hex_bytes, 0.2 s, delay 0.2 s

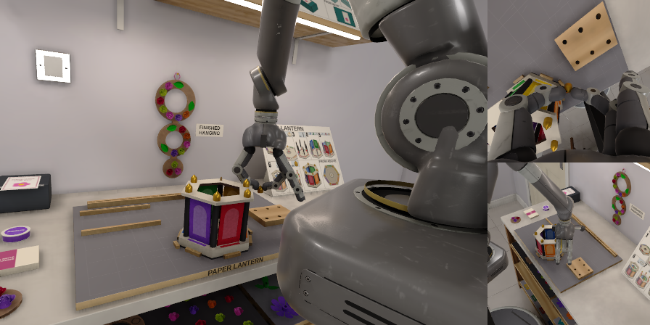R 68 225 720, 4 100 0, 99 -4 -10, 8, tips 0 -17 158, 30 104 173, 0 14 160, -30 103 173. Base. Camera 351, 2 21 98, 100 -10 0

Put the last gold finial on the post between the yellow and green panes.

78161576980481177EFFF8008008008007F080B8008008008007D1810800800800
